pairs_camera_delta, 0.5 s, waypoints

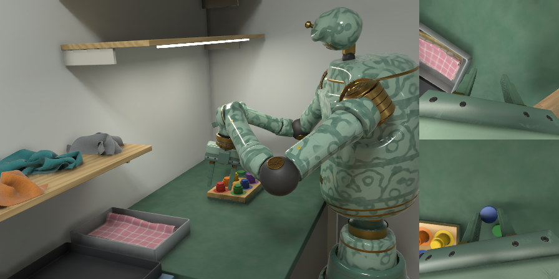R 72 83 1772, -22 94 27, 16 -24 96, 34. L 31 133 1248, -15 95 26, 98 18 -8, 51. Base. Camera 579, -5 -97 -24

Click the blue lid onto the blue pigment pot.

R: position x=+48 y=+21 z=-175 rotation rx=-0.9 ry=-14.3 rz=-4.3 grip=-34 | L: position x=+0 y=+0 z=+0 | base forward=+0 left=+0 turn_left=+0.0
